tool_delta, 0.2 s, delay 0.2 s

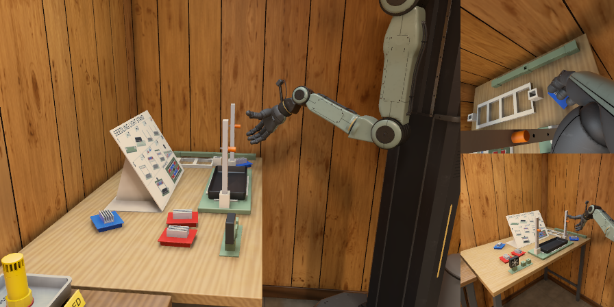R 65 277 1418, -94 30 -15, 7 63 78, 115, tips 19 -42 127, 27 152 129, 5 153 129, -16 153 126. Base. Camera 489, 0 27 96, 100 -1 0

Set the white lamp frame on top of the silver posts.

R464451494515488479500t501518513i500483514m500483514r500482514 B500500500
